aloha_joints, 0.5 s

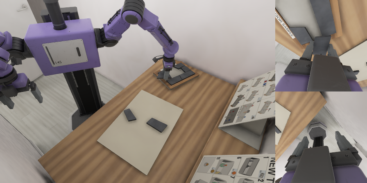R joints 159 26 37 105 -8 -90 67, 446 -155 1073, 0 0 -100, 0 -100 0, 94. L joints 140 14 -65 119 62 -49 -16, 227 580 857, 0 0 -100, 96 -29 0, 50. Torso joints 686. Base. Camera 953 143 1564, -65 21 -73, 30 95 2
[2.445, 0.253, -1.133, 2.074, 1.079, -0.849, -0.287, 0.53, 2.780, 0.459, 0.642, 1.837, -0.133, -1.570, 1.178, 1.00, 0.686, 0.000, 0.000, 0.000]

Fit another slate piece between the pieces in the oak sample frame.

[2.396, 0.600, -1.340, 1.763, 1.124, -0.990, 0.080, 0.42, 2.780, 0.459, 0.642, 1.837, -0.134, -1.570, 1.178, 1.00, 0.686, 0.000, 0.000, 0.000]
